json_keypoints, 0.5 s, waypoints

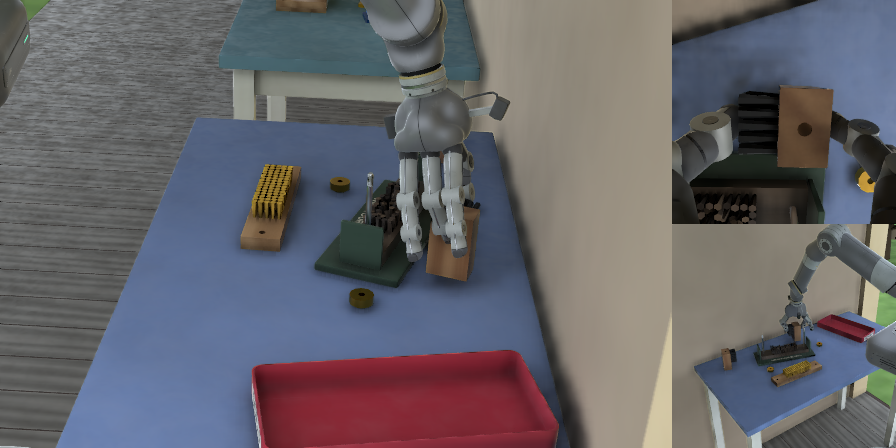R 733 -56 96, 27 -17 -95, -46 -89 3, 59, tips 0 -43 176, 30 95 176, 0 39 178, -30 95 176. Camera 414 -1291 729, 11 88 -46, 99 -11 4
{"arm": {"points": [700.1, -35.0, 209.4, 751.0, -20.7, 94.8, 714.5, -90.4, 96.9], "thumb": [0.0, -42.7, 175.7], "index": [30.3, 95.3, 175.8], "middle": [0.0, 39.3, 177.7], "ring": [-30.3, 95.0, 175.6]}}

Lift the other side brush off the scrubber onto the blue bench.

{"arm": {"points": [699.0, -35.3, 193.1, 747.4, -27.0, 79.1, 718.1, -84.1, 80.5], "thumb": [0.0, -23.4, 171.3], "index": [30.3, 94.9, 176.0], "middle": [0.0, 12.3, 170.2], "ring": [-30.3, 95.1, 175.5]}}
